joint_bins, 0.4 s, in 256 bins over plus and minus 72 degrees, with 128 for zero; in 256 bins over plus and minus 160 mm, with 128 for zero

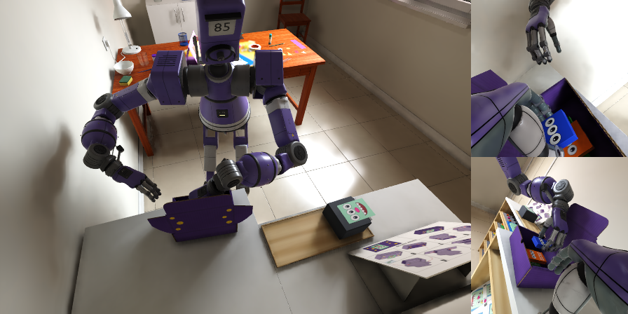R joints 18 69 4 109 117 -57 -63, 418 -271 913, 14 31 -94, 39 86 34, 77, tips 15 1 124, 21 93 125, 4 93 125, -13 94 122. L joints 80 19 -57 98 66 -75 -17, 472 -64 894, 0 0 -100, -18 98 0, 43, tips 15 -16 124, 21 -74 126, 4 -75 125, -12 -75 122. Torso joints 415. Base. Camera 893 65 1644, -67 -1 -75, 0 100 -1

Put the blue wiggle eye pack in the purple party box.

128 128 128 128 128 128 128 204 128 128 128 128 128 128 128 128 128 128 128 128 122 128 126 123 125 134 123 76 128 128 128 128 128 128 128 128 128 128 128 128 128 128 128 128
